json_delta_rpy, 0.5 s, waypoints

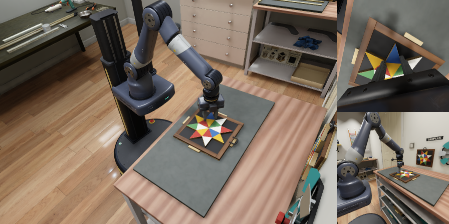R 512 73 52, -1 0 -100, 57 82 0, 40. Base. Camera 997 -530 845, -58 43 -69, 67 74 -10

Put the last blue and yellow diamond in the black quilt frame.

{"arm": {"position": {"x": -1.2, "y": 1.6, "z": -2.8}, "rotation": {"roll": 0.3, "pitch": -0.1, "yaw": 0.1}, "grip": 0.49}, "base": {"forward": 0.0, "left": 0.1, "turn_left": 0.0}}
